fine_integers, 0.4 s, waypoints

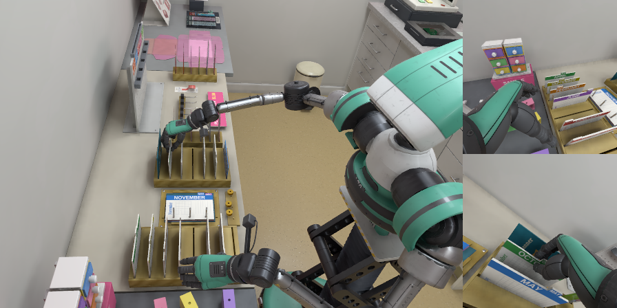R 615 -457 76, 22 -2 -97, 97 -9 22, 0, tips 15 41 125, 25 53 126, 7 54 125, -10 40 63, -21 39 57. L 547 114 170, 0 -56 -83, -100 0 -1, 96, tips 15 12 123, 21 -106 124, 4 -106 125, -13 -107 122, -28 -104 102. Base. Camera 640 632 1001, -18 -73 -65, -98 16 9
61545,-45671,7576,21900,20013,2257,0,1532,4055,12453,2489,5330,12611,664,5449,12509,-954,4040,6324,-2071,3876,5711,54723,11398,17044,18826,-18909,5813,9600,1504,1198,12309,2111,-10567,12423,396,-10620,12530,-1255,-10690,12154,-2813,-10442,10219,0,0,0

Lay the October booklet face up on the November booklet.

61530,-45689,13661,22223,19909,2286,0,1722,5921,11775,2203,4296,12153,531,4649,12142,-1045,4031,5846,-2038,3879,5349,54719,11417,17053,18825,-18909,5818,9600,1502,1198,12309,2112,-10567,12423,394,-10620,12530,-1257,-10690,12154,-2814,-10442,10219,-9,14,2
